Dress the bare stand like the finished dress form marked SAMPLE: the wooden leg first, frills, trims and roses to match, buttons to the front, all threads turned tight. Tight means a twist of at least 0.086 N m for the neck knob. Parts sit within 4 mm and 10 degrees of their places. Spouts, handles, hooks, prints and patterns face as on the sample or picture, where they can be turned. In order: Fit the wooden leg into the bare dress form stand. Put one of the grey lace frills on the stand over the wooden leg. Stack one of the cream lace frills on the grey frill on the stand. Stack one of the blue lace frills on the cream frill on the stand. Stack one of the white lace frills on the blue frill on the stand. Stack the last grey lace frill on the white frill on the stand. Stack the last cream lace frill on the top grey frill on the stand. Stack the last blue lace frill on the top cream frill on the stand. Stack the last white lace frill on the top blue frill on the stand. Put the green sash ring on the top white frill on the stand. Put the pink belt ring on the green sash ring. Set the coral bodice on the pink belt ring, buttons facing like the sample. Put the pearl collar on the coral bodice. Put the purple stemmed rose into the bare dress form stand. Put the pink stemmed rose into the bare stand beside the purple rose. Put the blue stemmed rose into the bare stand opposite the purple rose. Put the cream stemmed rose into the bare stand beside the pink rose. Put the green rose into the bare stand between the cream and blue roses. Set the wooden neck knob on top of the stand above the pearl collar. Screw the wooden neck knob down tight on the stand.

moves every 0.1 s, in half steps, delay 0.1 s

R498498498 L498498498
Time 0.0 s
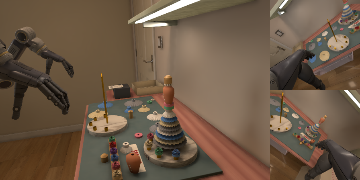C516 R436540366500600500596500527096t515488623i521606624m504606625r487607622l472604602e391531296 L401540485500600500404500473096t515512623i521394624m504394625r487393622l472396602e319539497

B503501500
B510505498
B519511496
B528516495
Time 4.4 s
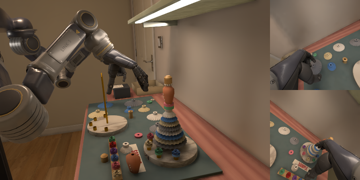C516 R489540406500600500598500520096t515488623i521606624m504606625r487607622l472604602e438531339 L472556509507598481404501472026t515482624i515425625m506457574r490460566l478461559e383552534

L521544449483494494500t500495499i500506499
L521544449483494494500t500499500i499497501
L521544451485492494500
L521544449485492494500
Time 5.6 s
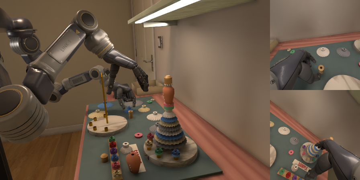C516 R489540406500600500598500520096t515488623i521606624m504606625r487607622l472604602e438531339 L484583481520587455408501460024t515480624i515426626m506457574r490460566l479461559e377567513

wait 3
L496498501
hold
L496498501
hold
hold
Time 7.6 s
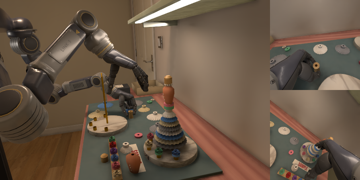C516 R489540406500600500598500520096t515488623i521606624m504606625r487607622l472604602e438531339 L486591477520587454409500459012t515473624i515436625m506457574r490460566l479461559e377568509

Lt500495500i501505500
Lt501495500i501506500
Lt500498499i500503499
L498496500t501494498i501507497m500500498r500499499l500500499
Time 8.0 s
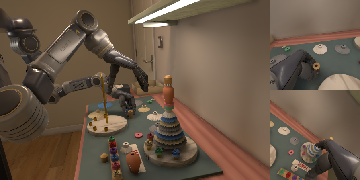C516 R489540406500600500598500520096t515488623i521606624m504606625r487607622l472604602e438531339 L486591477520587454409500459006t515470625i516440626m506457574r490460566l479461559e377568509

L496484501t501489497i501510496m500500497r500500497l500500497
L496468501500502500500m500500497
L494450497500504500500t501489497m500500497r500500497l501500497
L489434491500504500500m500500497r500500497e524484527
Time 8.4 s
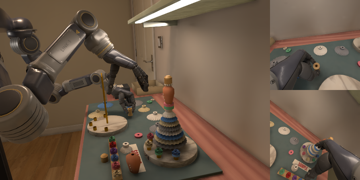C516 R489540406500600500598500520096t515488623i521606624m504606625r487607622l472604602e438531339 L485587477520587454408500460005t515469624i516441625m506457571r490460563l479460557e378568510

L482418484500506500500m500500497l501499498e529482530
L475406479500508500500t501490497m500500497r500500497l500500498e535478531
L471402478500508500500e541474531
L469404478500508500500m500500497r500499497l500500498e545470532
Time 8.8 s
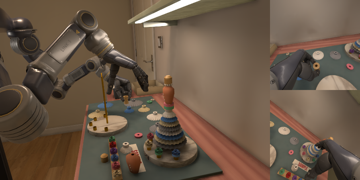C516 R489540406500600500598500520096t515488623i521606624m504606625r487607622l472604602e438531339 L481568473518587454407500464005t515469624i516441625m506456568r490460560l479460554e384564516

L467404480500508500500e549466531
L465404481500510500500m500500497l500499498e555460531
L463404479500510500500e558454528
L460406477500510500500m500499498r500499499l500499499e562448524
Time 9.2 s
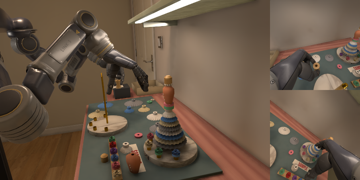C516 R489540406500600500598500520096t515488623i521606624m504606625r487607622l472604602e438531339 L474547469515587453404501470005t515469624i516441625m506456565r490459557l478459552e394556523

L460408473498510500500e563444515
L457414470498508502500e564442509
L458436463500508502500r499499499
L462462459500508500500
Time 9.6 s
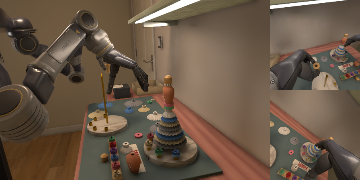C516 R489540406500600500598500520096t515488623i521606624m504606625r487607622l472604602e438531339 L465527462512587452403500476006t515469624i516441625m506455563r490459557l478459551e408544526

L470486460
L479502469500504500500
L490506483
L495502495
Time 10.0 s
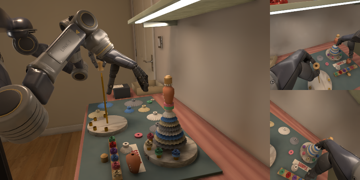C516 R489540406500600500598500520096t515488623i521606624m504606625r487607622l472604602e438531339 L459525454510587452402500480006t515469624i516441625m506455563r490458556l478459551e415540524

hold
hold
L500504502500500502500
L502512502501500504500
L502516502
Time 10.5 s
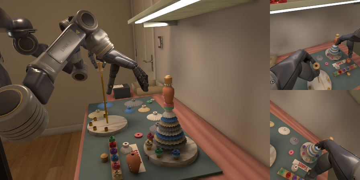C516 R489540406500600500598500520096t515488623i521606624m504606625r487607622l472604602e438531339 L459525454509587452402500480006t515469624i516441625m506455563r490458556l478459551e415540523

L500516502
L498520500
L496526499
L496542501e466528501
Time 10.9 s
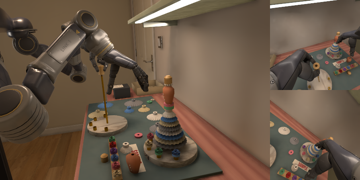C516 R489540406500600500598500520096t515488623i521606624m504606625r487607622l472604602e438531339 L460530454508587452402498481006t515469624i516441625m506455563r490458556l478459551e412544523

L498558500
L498574500500500500500
L498584500
L498588500e416554479
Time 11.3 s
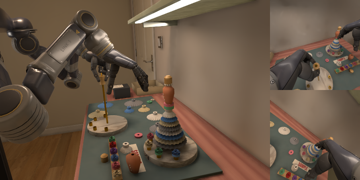C516 R489540406500600500598500520096t515488623i521606624m504606625r487607622l472604602e438531339 L460542454508587452402498480006t515469624i516441625m506455563r490458556l478459551e401553522

L498588500e416548476
L498590502e414544464
L498590502
L496588503
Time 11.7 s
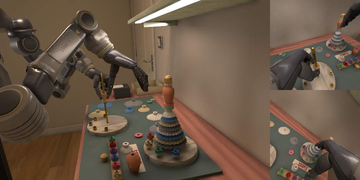C516 R489540406500600500598500520096t515488623i521606624m504606625r487607622l472604602e438531339 L460562454508587452402498481006t515469624i516441625m506455563r490458556l478459551e382565516

L496584501e427524444
L498572500e448512461
L498556502e467504480
L498538500e483500496
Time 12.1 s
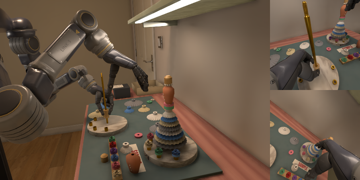C516 R489540406500600500598500520096t515488623i521606624m504606625r487607622l472604602e438531339 L460581454508587452402498481006t515469624i516441625m506455563r490458556l478459551e365570504

L496524503
L496512503500498502500
Lt501492498i501507498r500499500
Lt500497499i500502499
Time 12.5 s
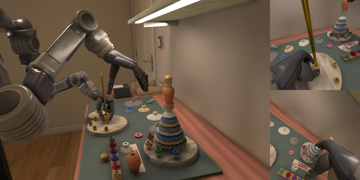C516 R489540406500600500598500520096t515488623i521606624m504606625r487607622l472604602e438531339 L460587455508587452402498480006t515469624i516441625m506455563r490458556l478459551e363570505

L498502500500502500500t500501500i500499500r500501500
Lt500502500i500498500r500501500
L498500500t500503500i500497500
Lt500504500i500496500
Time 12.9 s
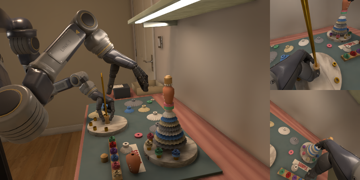C516 R489540406500600500598500520096t515488623i521606624m504606625r487607622l472604602e438531339 L460587455507587452402498480009t515471624i516439625m506455563r490458556l478459551e363570505

Lt500509500i499488500m500500502r500500503l500500503
Lm500501507r500501504l500501503
Lm500500506r500501507l501502506
Lm500500506
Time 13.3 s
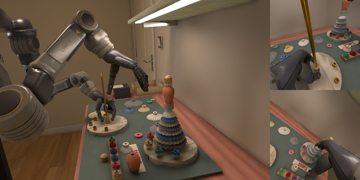C516 R489540406500600500598500520096t515488623i521606624m504606625r487607622l472604602e438531339 L460587454507587452402497481021t514479624i515429625m506456566r490459559l478459553e363570504

L495486509m500500505r500500504l500500503
L494470517r500500502l500500502
L496458529r500500502
L499454538500502498500
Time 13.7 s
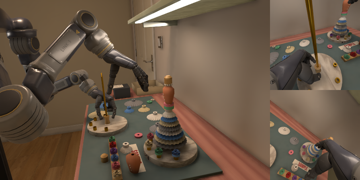C516 R489540406500600500598500520096t515488623i521606624m504606625r487607622l472604602e438531339 L460584456507587452402498480024t514480624i515426625m507456573r490459565l478460558e363570505

L508466557500506498500l501500501
L521482580500510500500t500498500i500501500m500500501
L531494595500512500500t501497500i501503500
L538502600500510498500t501500500i500501500
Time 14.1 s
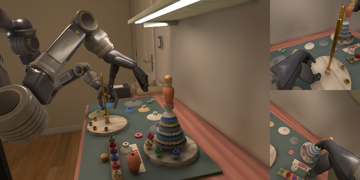C516 R489540406500600500598500520096t515488623i521606624m504606625r487607622l472604602e438531339 L462577469506587452401498485024t514480624i515426625m507456574r490459566l479461559e367568513

L538506600500510498500t500498500i500502500
L538504598500510500500t500500501i499500500
L538502598500510500500t500498500i500502500e526458559
L538502598498510498500t500499500i500501500e528458553
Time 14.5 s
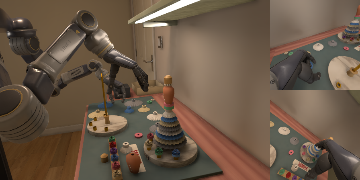C516 R489540406500600500598500520096t515488623i521606624m504606625r487607622l472604602e438531339 L471578491502587451400498493021t515478624i515428625m507456574r490459566l479461560e371560526

L536500600498510498500e532458544
L536498600500510498500
L536496600502510498500
L536498598500510498500
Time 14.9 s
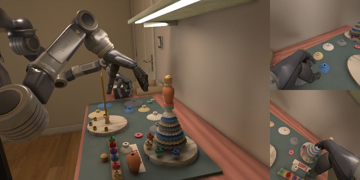C516 R489540406500600500598500520096t515488623i521606624m504606625r487607622l472604602e438531339 L480578513499587450400499501020t515477624i515429625m507456574r490459566l479461560e379551537

L535502588500510498500
L529508575500508500500
L519514548502506500500
L509520519
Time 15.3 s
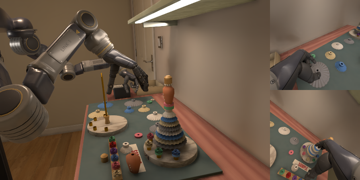C516 R489540406500600500598500520096t515488623i521606624m504606625r487607622l472604602e438531339 L488578533495586450400500509020t515477624i515429625m507456574r490459566l479461560e391542541

L501518504
L498508498500500500500
hold
hold
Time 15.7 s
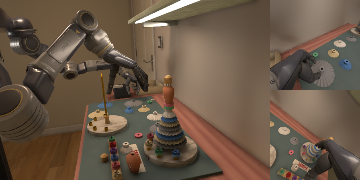C516 R489540406500600500598500520096t515488623i521606624m504606625r487607622l472604602e438531339 L489582536495587450401500511020t515477624i515429625m507456574r490459566l479461560e393541541

L497512492
L496524482
L495528480e497510494
L496526482
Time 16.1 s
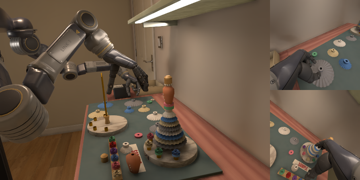C516 R489540406500600500598500520096t515488623i521606624m504606625r487607622l472604602e438531339 L489585534495587450401500511020t515477624i515429625m507456574r490459566l479461560e393542540

L496524484
L496518486500498500500t500496500i500504500
L497510492t500495500
L498502498500502498500t500495500i500504500
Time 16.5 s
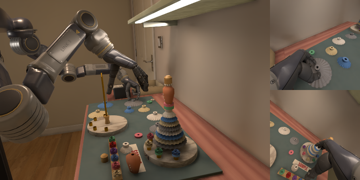C516 R489540406500600500598500520096t515488623i521606624m504606625r487607622l472604602e438531339 L489590531495587450400500510019t515477624i515430625m507456574r490459566l479461560e392545538

Lt500495500i500504500
Lt500496500i500504500
Lt499495500i500505500
Lt499495500i500505500
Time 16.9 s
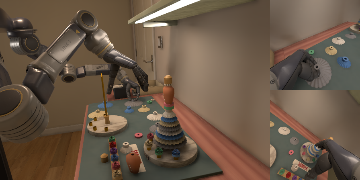C516 R489540406500600500598500520096t515488623i521606624m504606625r487607622l472604602e438531339 L489590531495587450401501511010t516471625i515434625m507456574r490459566l479461560e392545538

Lt499494500i500503500
L498498498t500498499
L498486498t500494498i501507498m500500499r500500499l500500499
L497470496t501490497i502512497m500500497r500500497l500500497
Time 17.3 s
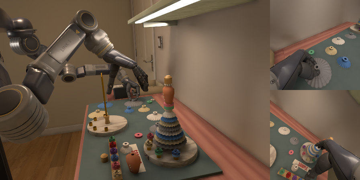C516 R489540406500600500598500520096t515488623i521606624m504606625r487607622l472604602e438531339 L489590531495587450401500511008t515469625i515436626m507456574r490459566l479461560e392545538

L492454487500498500500t501491497i502510497
L484442472500494500500t500494498i501506498m500500497r500500497l501500497
L473434455500492500500m500500497r500500497e465504511
L468426444500494500500t500492498m500500497l500499498
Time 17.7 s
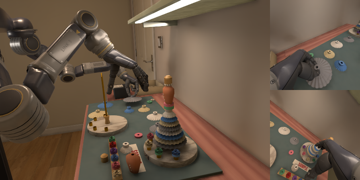C516 R489540406500600500598500520096t515488623i521606624m504606625r487607622l472604602e438531339 L487581528496587450400500509007t515469625i516438626m507456571r490460563l479461556e388545539

L467424438500494500500t501491498i501508498m500500497r500500497l500499498
L469426436500492500500t501490498i501509498m500500497l500499498
L468426434498492502500t501489497i501510497m500500497r500499497l500499498
L470424433498492502500t501488497i502512497m500500497l500499498e495488511
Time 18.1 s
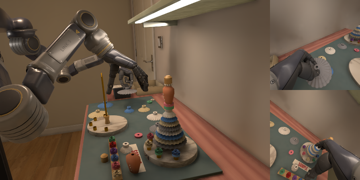C516 R489540406500600500598500520096t515488623i521606624m504606625r487607622l472604602e438531339 L481565515499587451400501503007t515468625i515437626m507456567r490460559l479460554e381546541

L471424435500492500500t501488496i502512496m500500497r500499498e504482514
L471426435500494500500r500499498l500499499e512480514
L473424435498494500500m500499498e522476513
L474424433498492500500e530470514
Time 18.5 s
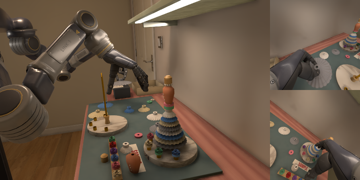C516 R489540406500600500598500520096t515488623i521606624m504606625r487607622l472604602e438531339 L474549500502587451400500497006t515468624i515438625m507456564r490458557l478458552e381543544

L474426433500492500500e538464513
L474428431500492500500e546458512
L474430429498492500500e553454507
L473436423498492500500e563450501
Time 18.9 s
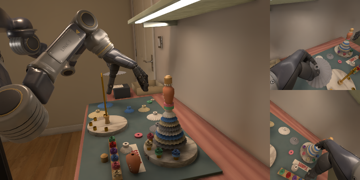C516 R489540406500600500598500520096t515488623i521606624m504606625r487607622l472604602e438531339 L469532485505587451400500490007t515468624i515438625m507455563r490458556l478458551e389535546

L472448417498492500500e570448492
L472462413500492500500
L472484417500494500500
L475506425498494500500
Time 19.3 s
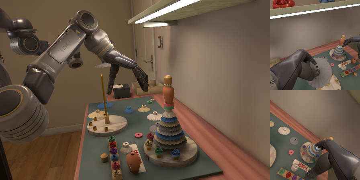C516 R489540406500600500598500520096t515488623i521606624m504606625r487607622l472604602e438531339 L463521468508587451401501484007t515468624i515438625m507455563r490458556l478458551e404524545

L482518446t501489497i501510497r499499499
L487520467500498500500t501493498i501506498r499499500
L492514485500498500500t501494499i501505499m500500501r500500501l501501501
Lm500501503r500500502
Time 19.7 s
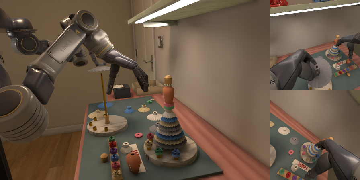C516 R489540406500600500598500520096t515488623i521606624m504606625r487607622l472604602e438531339 L460523455510587451402500481007t515468624i515437625m507455563r490457556l478458551e413522539

Lr500501502l501501502
Lm500501503
L498500500
L498510500504500501500e499496504
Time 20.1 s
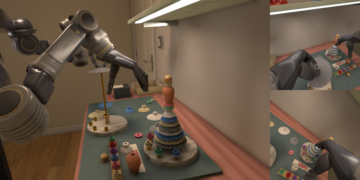C516 R489540406500600500598500520096t515488623i521606624m504606625r487607622l472604602e438531339 L459524454510587451402500480007t516468625i515436626m507456566r490458558l479459553e413523539

L496522503506500503500
L496526503506500501500
L498526500506500501500
L498524498
